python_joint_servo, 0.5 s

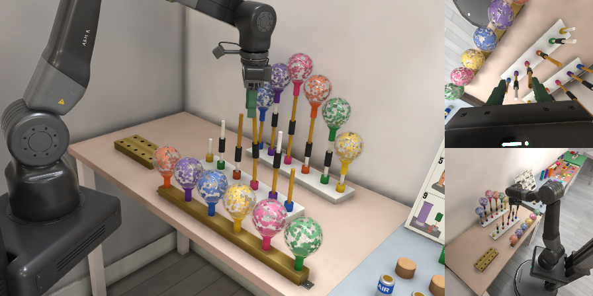R joints 34 32 79 1 67 31, 445 -339 289, 3 -1 -100, 91 42 2, 52. Torso joints 458. Base. Camera -518 -669 661, 83 35 -43, 41 -91 4
arm.servo_j([0.598, 0.556, 1.383, 0.010, 1.176, 0.537])
arm.gripper.move(0.052)
torso.move(0.458)
base.move(0.000, 0.000, 0.000)

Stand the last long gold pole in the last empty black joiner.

arm.servo_j([0.596, 0.561, 1.383, 0.006, 1.176, 0.541])
arm.gripper.move(0.030)
